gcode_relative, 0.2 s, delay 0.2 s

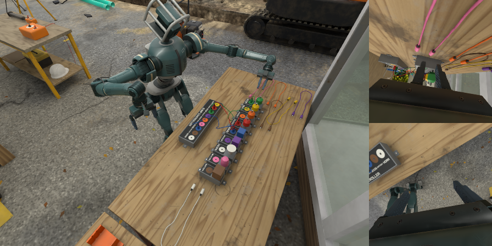R 399 -442 235, 0 0 -100, 0 -100 0, 110. L 546 421 73, 25 -73 -64, 94 33 0, 25. Base. Camera 1086 -725 988, -53 42 -74, 65 75 -4

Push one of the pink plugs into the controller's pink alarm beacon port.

T2 G91 G1 X3.6 Y-7.1 Z-7.9 A0.0 B0.0 C0.0 S31.2
